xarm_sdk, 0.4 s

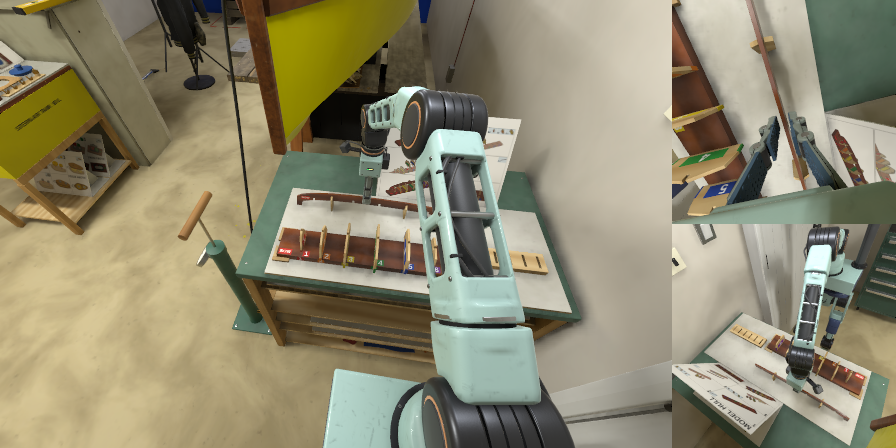R 660 147 93, 0 0 -100, 100 1 0, 18. Base. Head 9 52. Camera -5 147 772, 61 10 -78, 15 -99 0
arm.set_servo_cartesian([659.8, 147.3, 92.5, 179.9, 0.1, 90.4])
arm.set_gripper_position(111)
base.move(0.0, 0.0, 0.0)
head.move(8.8, 51.5)

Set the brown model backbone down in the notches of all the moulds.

arm.set_servo_cartesian([659.8, 147.3, 80.5, 179.7, 0.1, 90.4])
head.move(8.8, 51.4)
